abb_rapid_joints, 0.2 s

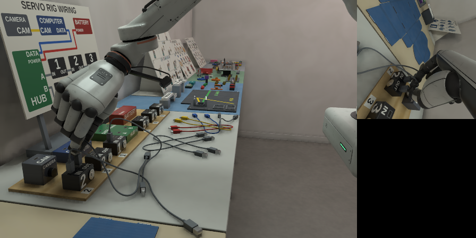R joints -6 41 89 -99 -45 46, 764 208 93, 48 3 -88, 0 100 3, 0, tips 29 59 175, 31 80 175, 8 53 98, -14 52 85, -30 52 80. Torso joints 584. Base. Camera 396 795 344, 21 -94 -28, -98 -22 1
MoveAbsJ [-6.3,41.4,89.0,-99.4,-44.6,45.8], vmax, fine, tool0;
g_MoveTo 0.0;
Set_thumb [29.4,59.2,175.3];
Set_index [30.6,80.0,174.8];
Set_middle [7.9,52.6,97.8];
Set_ring [-13.9,52.3,84.9];
Set_little [-29.9,52.1,79.5];
Set_torso [584.3];
Set_base [0.0,0.0,0.0];

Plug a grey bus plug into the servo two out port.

MoveAbsJ [-6.2,42.4,88.6,-99.0,-44.9,44.9], vmax, fine, tool0;
Set_thumb [30.4,63.2,175.3];
Set_index [29.3,68.4,171.1];
Set_middle [7.9,52.6,97.7];
Set_ring [-14.0,51.5,85.7];
Set_little [-29.1,52.3,79.4];
Set_base [0.0,0.1,0.0];
